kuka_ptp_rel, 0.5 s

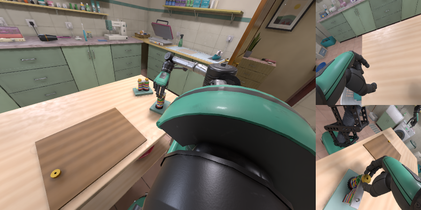R joints 84 92 -82 63 125 -104 -120, 318 -595 924, 0 1 -100, -6 100 1, 20, tips 14 31 124, 23 66 125, 6 65 125, -10 40 64, -21 39 57. L joints 83 76 -67 106 81 -60 35, 550 302 1001, 0 -26 -97, -100 0 0, 31, tips 15 -15 124, 15 -79 125, 6 -44 74, -10 -40 66, -21 -39 60. Torso joints 233. Base. Head -61 36. Camera 103 -77 1294, 31 -71 -63, -87 -49 12

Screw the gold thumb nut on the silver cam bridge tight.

R: PTP_REL {A1 0.25, A2 14.69, A3 -3.89, A4 16.15, A5 7.93, A6 26.18, A7 31.17}
R: GRIP(4.2)
R: SET_thumb({thumb_x 1.0, thumb_y -0.2, thumb_z 0.2})
R: SET_index({index_x 0.2, index_y -1.0, index_z -0.4})
R: SET_ring({ring_x 0.2, ring_y -0.2, ring_z -3.8})
R: SET_little({little_x -0.7, little_y 0.7, little_z -3.2})
L: PTP_REL {A1 0.05, A2 -0.11, A3 0.01, A4 -0.08, A5 -0.03, A6 -0.08, A7 0.01}
L: GRIP(31.2)
